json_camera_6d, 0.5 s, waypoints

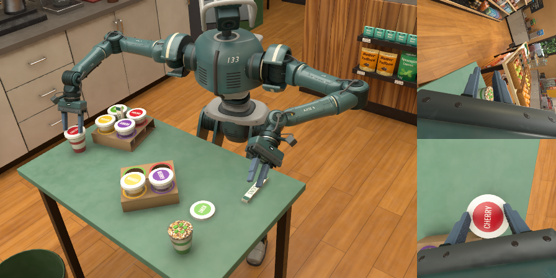R -562 -42 1723, -7 96 28, -94 -16 31, 63. L 136 121 1208, -35 84 -42, -77 -51 -39, 24. Base. Camera 1048, -6 -81 -58
{"right": {"position": [-0.562, -0.042, 1.723], "rotation": [-0.337, 0.238, -0.911, -0.939, -0.156, 0.307], "gripper": 0.063}, "left": {"position": [0.136, 0.121, 1.208], "rotation": [0.539, -0.186, -0.822, -0.766, -0.514, -0.386], "gripper": 0.024}, "base": [0.000, 0.000, 0.000]}

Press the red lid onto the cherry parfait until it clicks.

{"right": {"position": [-0.562, -0.044, 1.722], "rotation": [-0.337, 0.253, -0.907, -0.940, -0.151, 0.307], "gripper": 0.064}, "left": {"position": [0.133, 0.122, 1.207], "rotation": [0.537, -0.187, -0.823, -0.768, -0.512, -0.385], "gripper": 0.024}, "base": [0.000, 0.000, 0.000]}
